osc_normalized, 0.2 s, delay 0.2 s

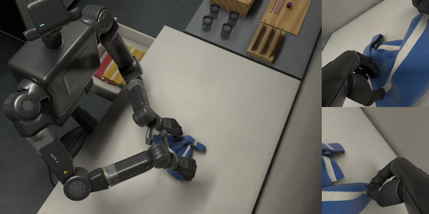R 553 -23 871, 6 3 -100, 89 45 7, 0, tips 18 36 125, 21 50 125, 7 50 126, -12 47 121, -27 49 109. L 426 95 825, 6 3 -100, -87 -50 -7, 31, tips 15 -24 124, 21 -70 126, 3 -70 126, -13 -71 121, -27 -72 109. Base. Camera 647 -560 2287, -20 46 -87, 89 46 4

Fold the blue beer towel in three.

[0.000, 0.000, 0.000, 0.000, 0.000, 0.000, 1.00, 0.000, 0.000, 0.000, 0.000, 0.000, 0.000, 0.000, 0.000, 0.000, 0.000, 0.000, 0.000, 0.000, 0.000, 0.000, 0.006, -0.002, -0.007, 0.000, 0.000, 0.000, 0.35, 0.000, 0.000, 0.000, -0.006, 0.007, -0.002, 0.000, 0.000, 0.000, 0.000, 0.000, 0.000, 0.000, 0.000, 0.000, 0.000, 0.000, 0.000]
